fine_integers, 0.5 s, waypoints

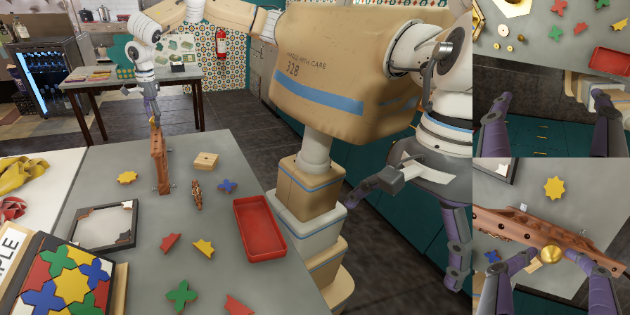R 487 -338 214, 1 1 -100, 14 -99 0, 44, tips 0 -31 146, 0 30 147. L 307 432 322, 0 0 -100, 0 -100 0, 126, tips 0 75 146, 0 -74 147. Base. Camera 608 523 599, -39 -73 -56, -88 47 0
48664,-33805,21388,-31294,-2164,-91,4415,0,-3069,14566,0,3006,14669,30697,43161,32156,31404,5,-30,12610,0,7455,14602,0,-7408,14653,0,0,0

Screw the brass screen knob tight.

48656,-33777,21371,-31271,-2415,-94,3538,0,-2669,14566,0,2506,14669,30699,43214,32134,31407,13,-21,12610,0,7455,14602,0,-7409,14653,-2,34,7
